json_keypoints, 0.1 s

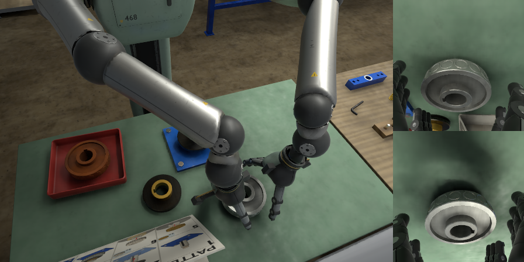R 644 77 50, -4 25 -97, -99 -11 2, 126, tips 0 -84 140, 23 82 142, 0 82 142, -23 82 142. L 645 171 52, -4 -26 -96, 99 -11 -1, 126, tips 0 84 140, 23 -82 142, 0 -82 142, -23 -82 142. Base. Camera 855 -131 716, -56 24 -80, 35 94 4
{"right": {"points": [649.2, 47.8, 166.7, 717.0, 85.1, 49.4, 571.7, 69.7, 51.6], "thumb": [0.0, -83.7, 140.3], "index": [23.0, 82.0, 141.8], "middle": [0.0, 82.4, 141.9], "ring": [-23.0, 82.1, 141.7]}, "left": {"points": [649.7, 201.8, 167.5, 717.5, 162.7, 50.8, 572.3, 178.3, 52.7], "thumb": [0.0, 84.1, 140.2], "index": [23.0, -81.6, 142.0], "middle": [0.0, -82.2, 141.8], "ring": [-23.0, -82.2, 142.0]}, "base": [0.0, 0.0, 0.000]}

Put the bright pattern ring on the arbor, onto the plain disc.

{"right": {"points": [648.9, 52.6, 149.0, 716.7, 90.2, 31.8, 571.4, 74.5, 33.8], "thumb": [0.0, -83.9, 139.7], "index": [23.0, 81.8, 141.9], "middle": [0.0, 82.4, 141.8], "ring": [-23.0, 82.0, 141.4]}, "left": {"points": [649.4, 196.7, 148.9, 717.5, 157.6, 32.4, 572.2, 173.1, 33.9], "thumb": [0.0, 83.9, 140.3], "index": [23.0, -81.6, 141.9], "middle": [0.0, -82.5, 141.7], "ring": [-23.0, -83.0, 141.7]}, "base": [0.1, 0.1, 0.000]}
